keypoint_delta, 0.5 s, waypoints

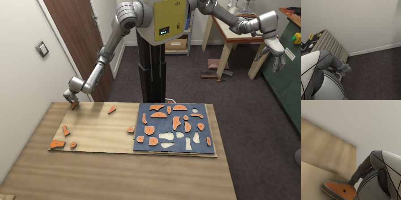R -585 824 711, 0 100 0, -94 0 33, 17, tips 15 27 134, 17 73 135, 7 47 76, -11 44 68. L 621 574 731, 0 100 0, -51 0 86, 104, tips 9 10 133, 25 -112 135, 6 -113 135, -11 -113 131. Base. Camera 1737, -4 75 65, 100 6 0

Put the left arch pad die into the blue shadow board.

R514465493487500504515501493t501510498i501491498m500500495r500501495 L500500500500500500500500500
